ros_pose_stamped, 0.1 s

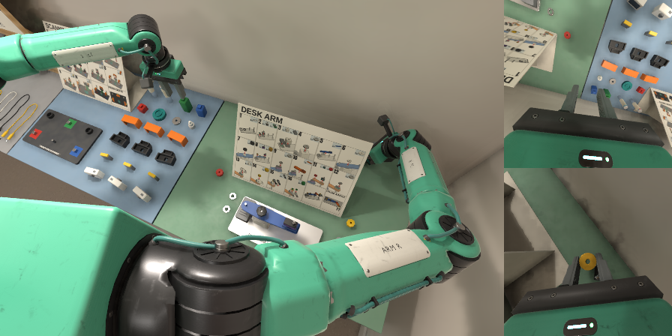R 593 -567 70, 38 38 -84, 71 -70 0, 31. L 622 47 321, 0 0 -100, 19 98 0, 37. Base. Camera 89 -326 968, 41 15 -90, 11 -99 -11
right_pose: {position: {x: 0.5928, y: -0.5673, z: 0.0704}, orientation: {x: -0.885, y: -0.370, z: -0.259, w: 0.109}}
right_gripper: {position: 0.0307}
left_pose: {position: {x: 0.6217, y: 0.0470, z: 0.3212}, orientation: {x: -0.095, y: -0.995, z: -0.001, w: 0.001}}
left_gripper: {position: 0.0365}
base: {forward: 0.0000, left: 0.0000, turn_left: 0.000}

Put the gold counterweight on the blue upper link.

right_pose: {position: {x: 0.5774, y: -0.5811, z: 0.1047}, orientation: {x: -0.885, y: -0.370, z: -0.260, w: 0.110}}
right_gripper: {position: 0.0004}
left_pose: {position: {x: 0.6218, y: 0.0472, z: 0.3211}, orientation: {x: -0.095, y: -0.995, z: -0.001, w: 0.001}}
base: {forward: 0.0000, left: 0.0001, turn_left: 0.000}
